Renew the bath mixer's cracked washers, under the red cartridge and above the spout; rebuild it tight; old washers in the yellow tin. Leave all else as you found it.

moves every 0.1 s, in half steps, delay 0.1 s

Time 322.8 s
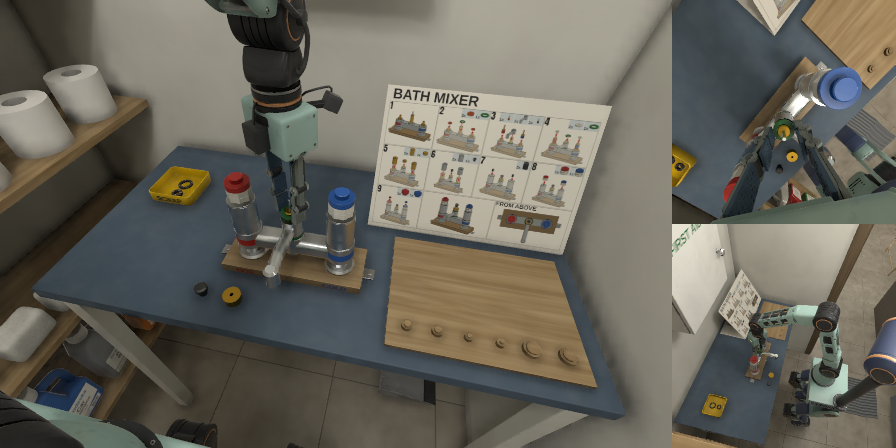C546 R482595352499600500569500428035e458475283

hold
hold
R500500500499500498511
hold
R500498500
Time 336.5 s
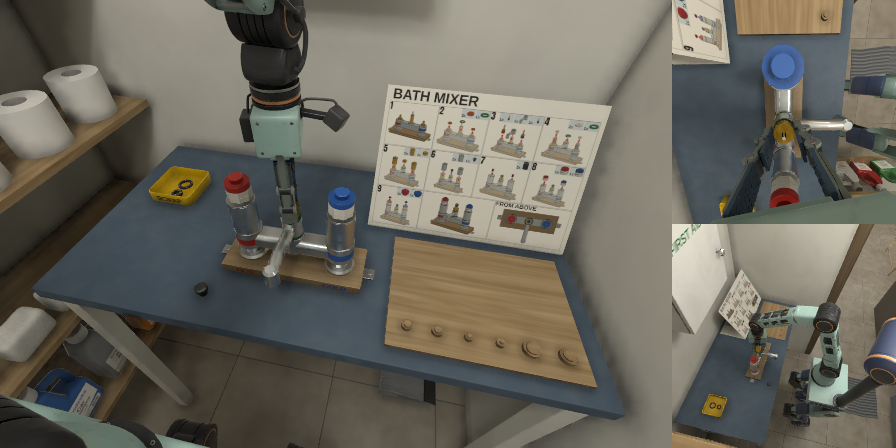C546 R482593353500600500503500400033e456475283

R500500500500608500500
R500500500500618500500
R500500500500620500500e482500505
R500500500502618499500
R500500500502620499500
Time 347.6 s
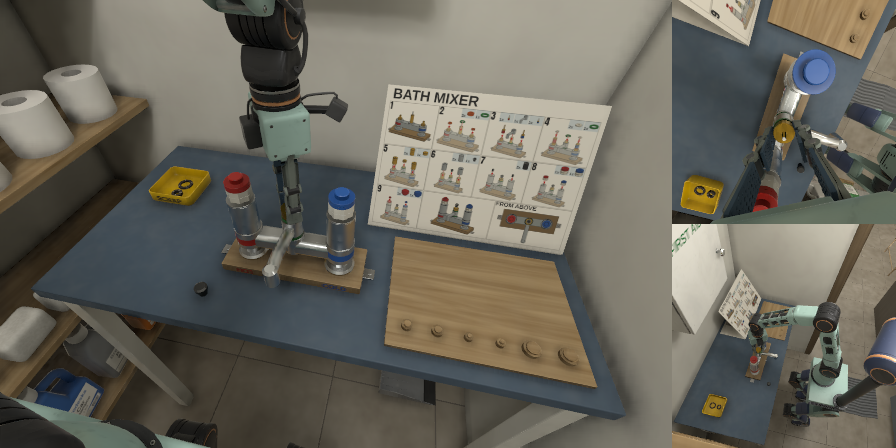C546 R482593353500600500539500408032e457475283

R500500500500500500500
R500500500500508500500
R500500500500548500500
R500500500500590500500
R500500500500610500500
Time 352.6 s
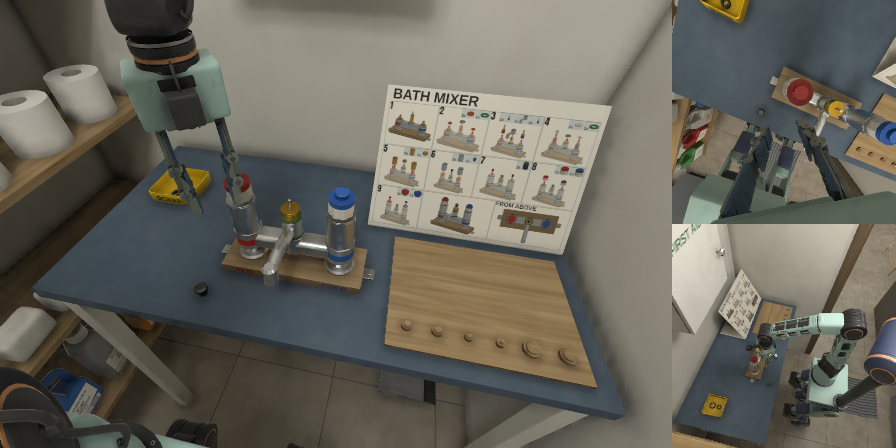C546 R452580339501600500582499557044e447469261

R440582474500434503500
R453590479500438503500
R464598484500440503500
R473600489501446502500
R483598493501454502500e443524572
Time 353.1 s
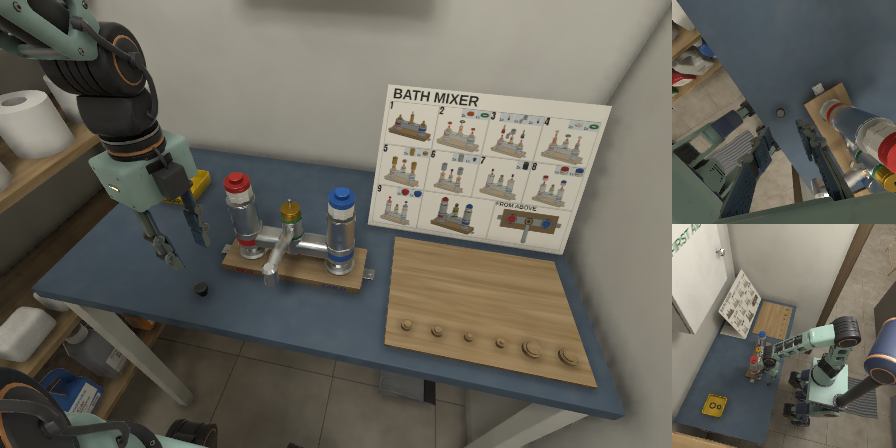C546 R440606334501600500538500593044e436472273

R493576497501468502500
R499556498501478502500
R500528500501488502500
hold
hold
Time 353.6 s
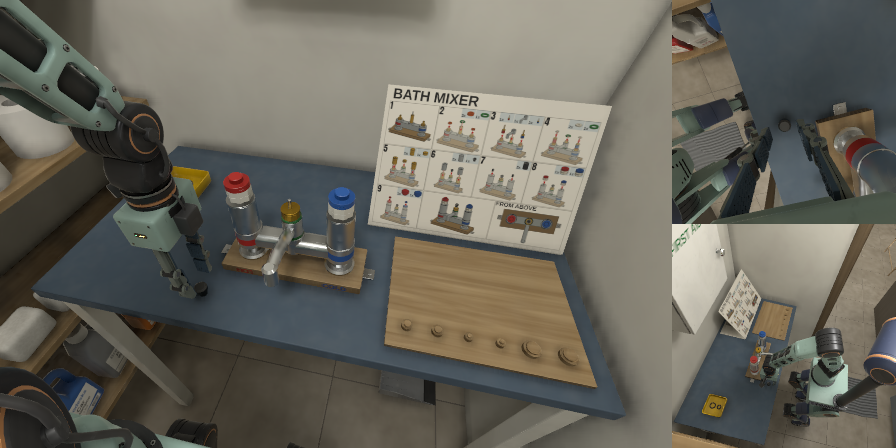C546 R439618333500600500520500598044e430476283

hold
R501516502500502500496
R501532502
R500536503
R500532500
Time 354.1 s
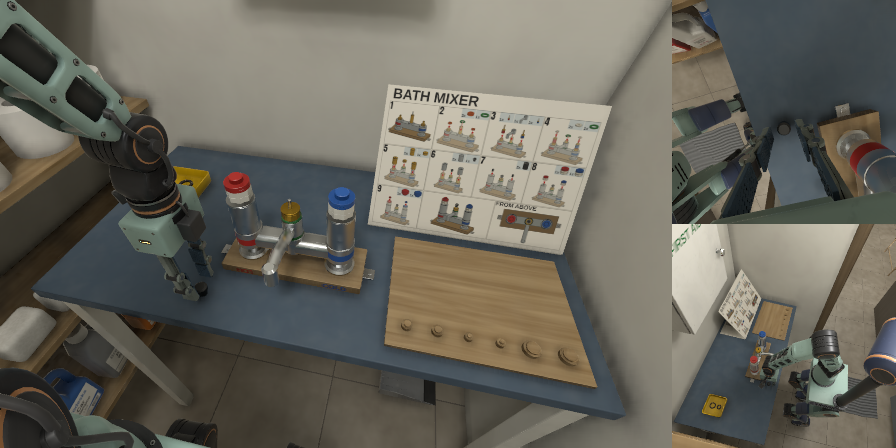C546 R439624333500600499520501598040e428478289

R500520500
hold
hold
hold
R500500500500500500460
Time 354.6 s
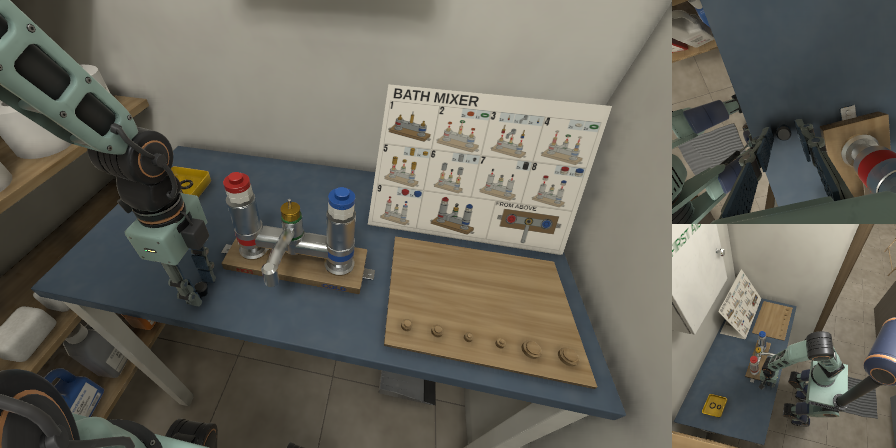C546 R439626333500600500520500598040e428480291

hold
hold
hold
hold
hold
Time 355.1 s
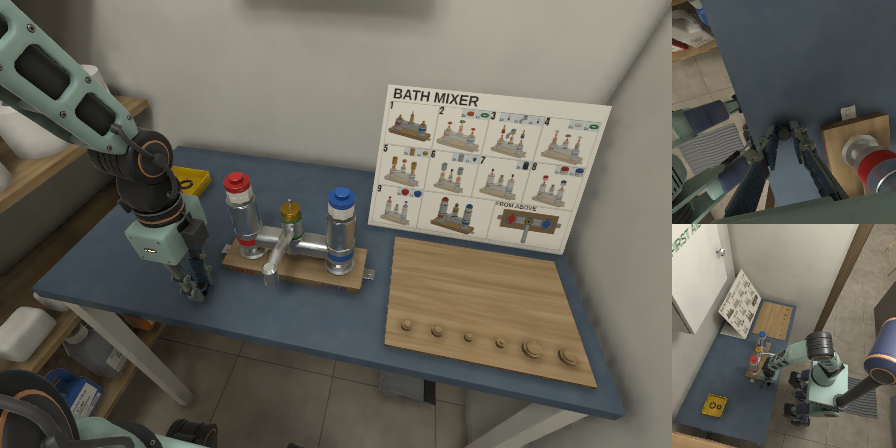C546 R439626333500600500520500598022e428480291

R500488500
R500470500
R502444499
R506420501
R511404505
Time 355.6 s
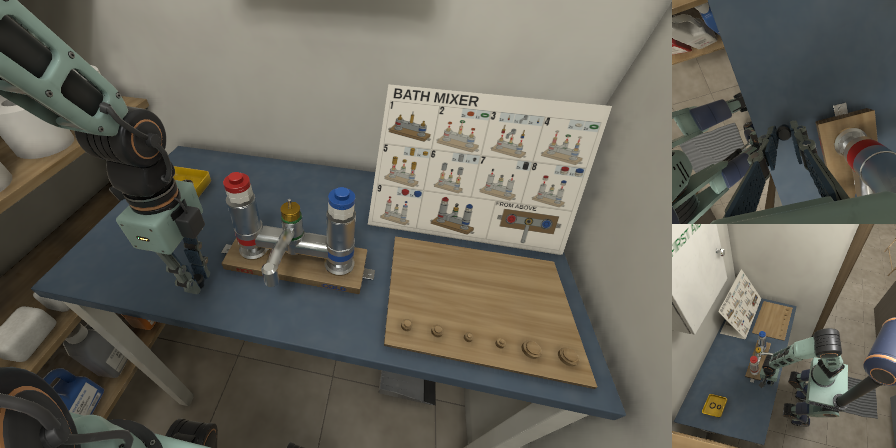C546 R440615333500600500520500598022e431475280

R516400506
R524400510
R532404514
R543408519
R550414523
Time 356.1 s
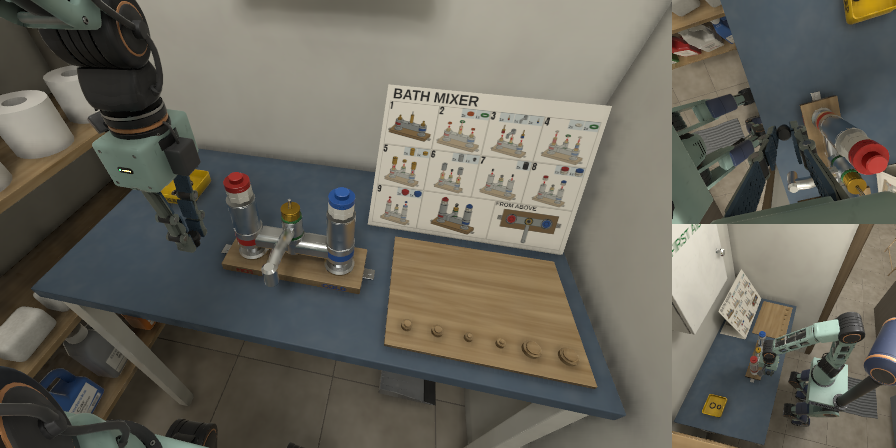C546 R447588336500600500520500598022e445470263

R564424529
R575436533
R581454539
R590472542
R591494544
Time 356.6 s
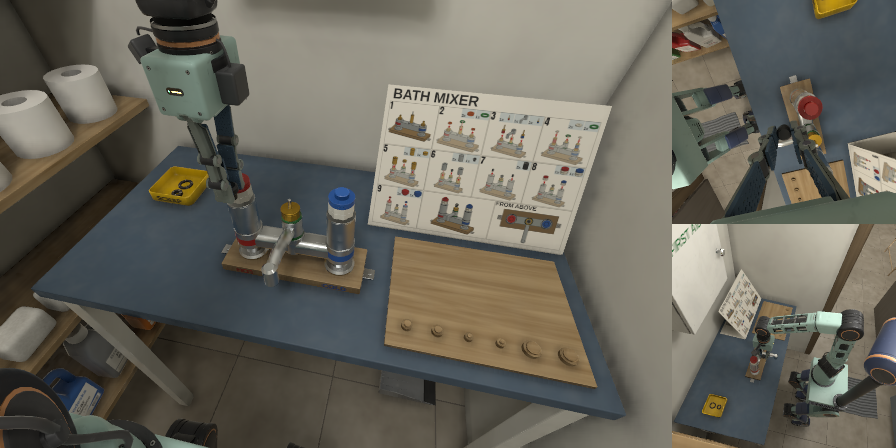C546 R467573345499600500520501598022e444470267

R587518541
R569536532
R540542519
R517534507
hold
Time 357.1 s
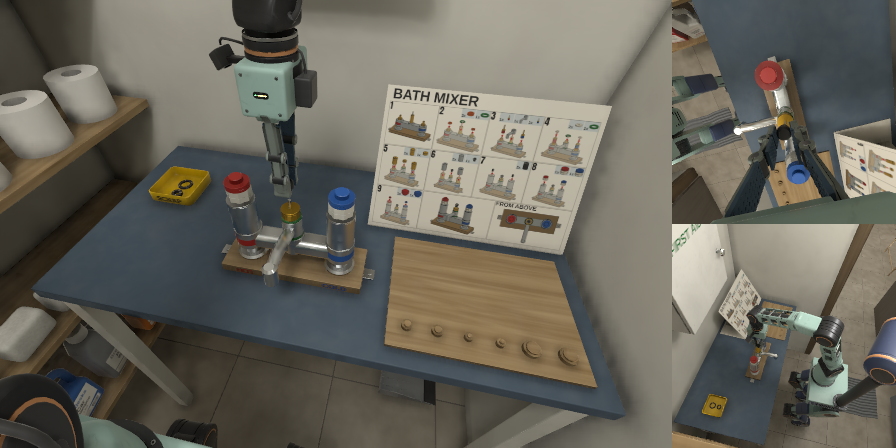C546 R482581352500600499520501598022e440475284

hold
hold
hold
R498514501e491504509
R498526501e490506514
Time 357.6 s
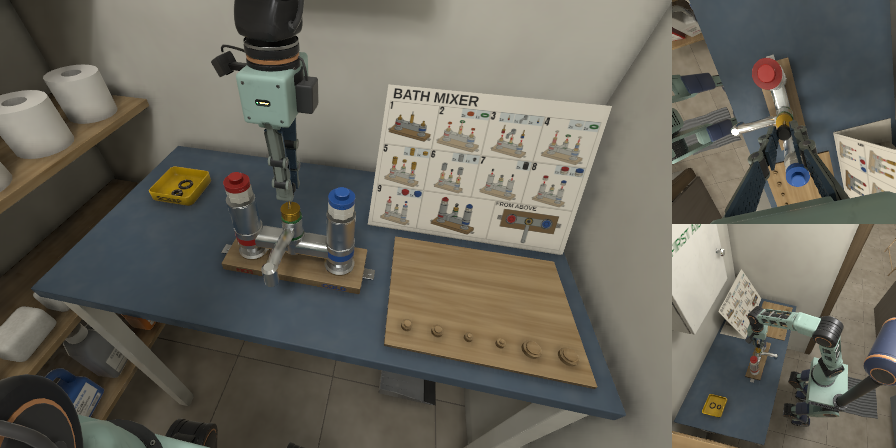C546 R482582352500600500520500598022e440475285

R498528501e495506513
R500526500e498504511
R500524500e498504511
R500524500e496504512
R500526500500500500500e497506509
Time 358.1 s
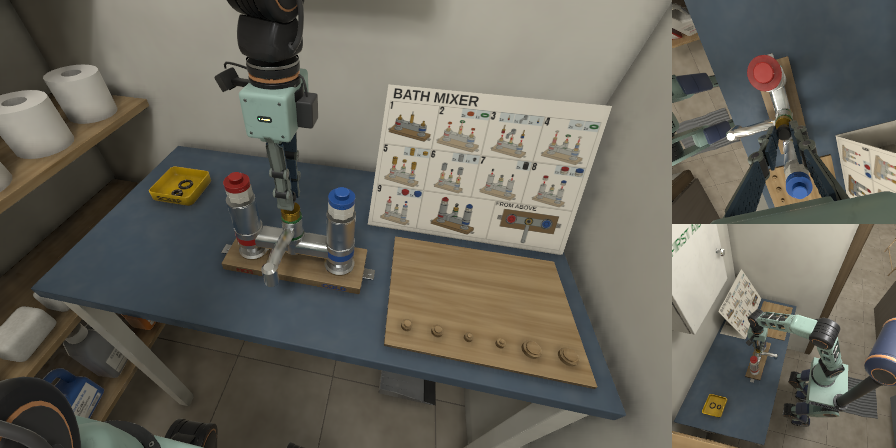C546 R482586353500600500520500598022e439476287

hold
hold
hold
R500510500
R500496500
R500492500
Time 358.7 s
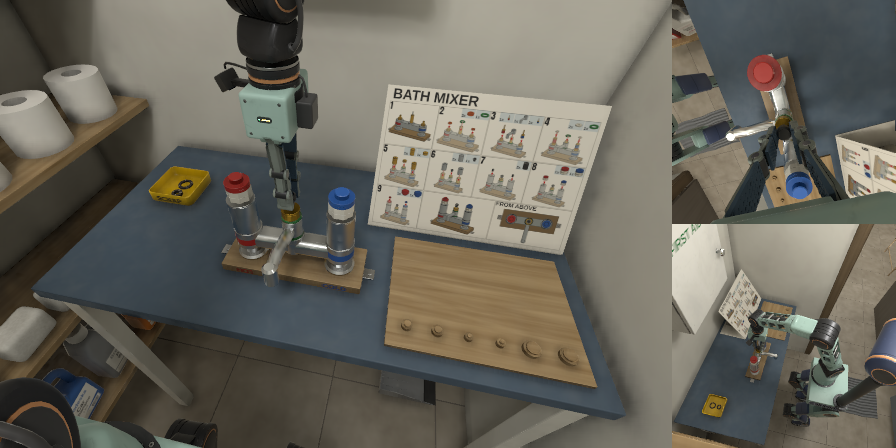C546 R482586353500600500520500598022e439476286

hold
hold
R500496500500500500538
R500500500
hold
R500500500
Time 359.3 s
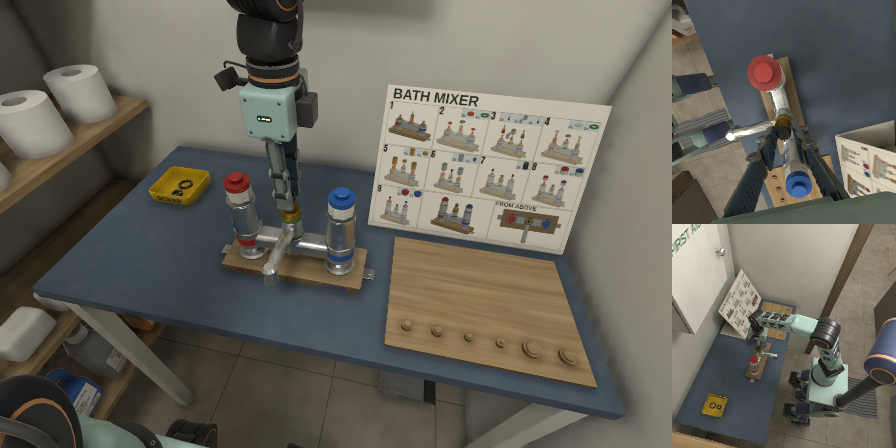C546 R482586353500600501520499598038e439476286

R499490498
R499478498
R500464500
R500454497
R497448485
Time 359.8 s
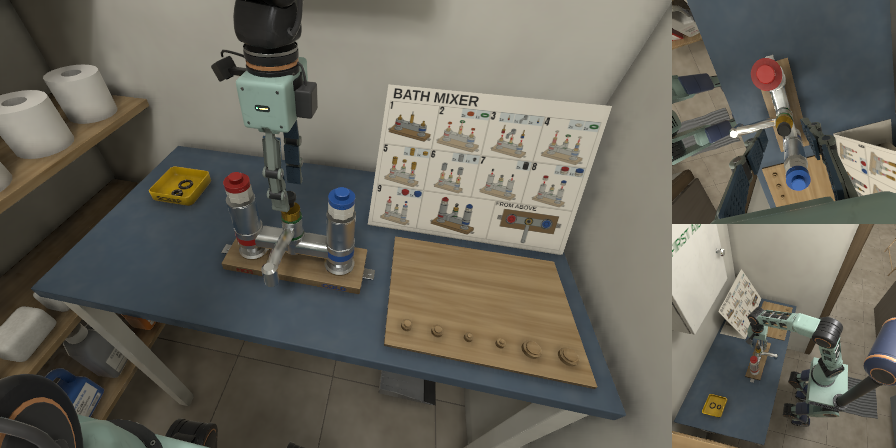C546 R482580353500600501520499598060e440474282

R495444469
R491452448
R486466434
R485478430498500501500
R487488433
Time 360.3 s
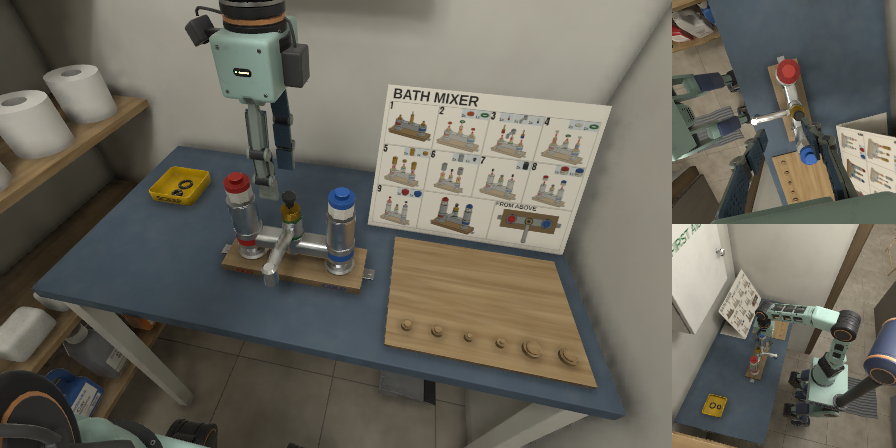C546 R479568340500600501520499598060e450470259

R491496448
R493498466
R497500485
hold
hold
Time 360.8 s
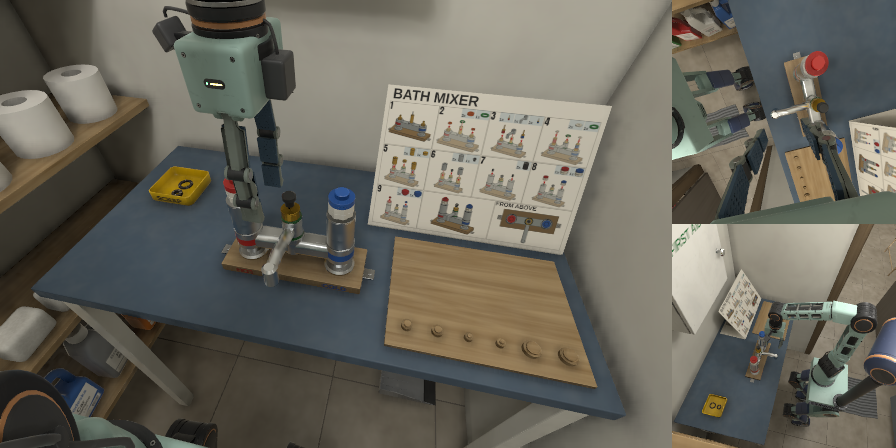C546 R478566331500600501520499598060e456470249

hold
hold
hold
hold
hold
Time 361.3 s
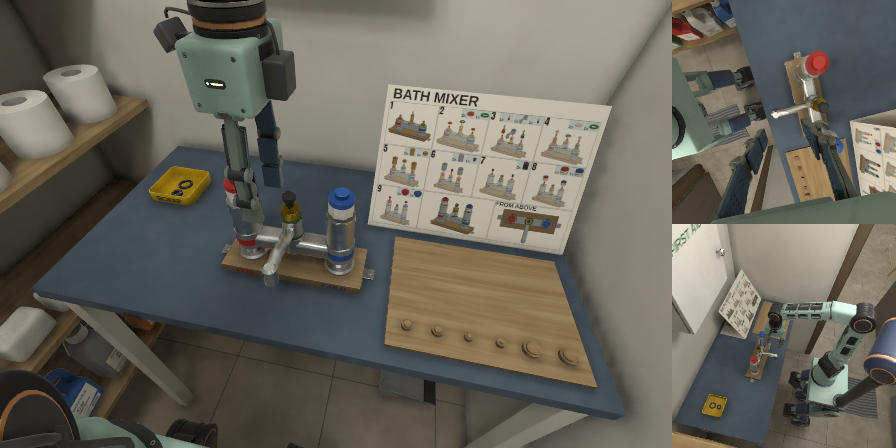C546 R478567331500600500520500598060e456470249

hold
hold
hold
hold
hold
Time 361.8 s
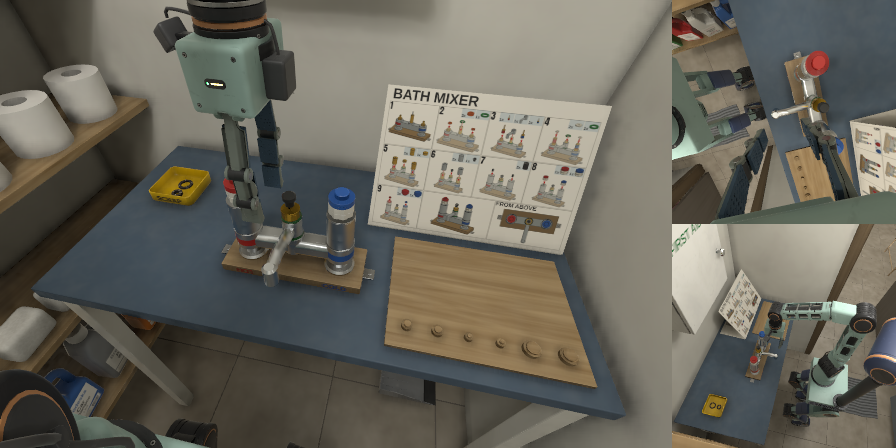C546 R478567331500600500520500598060e456470249

done
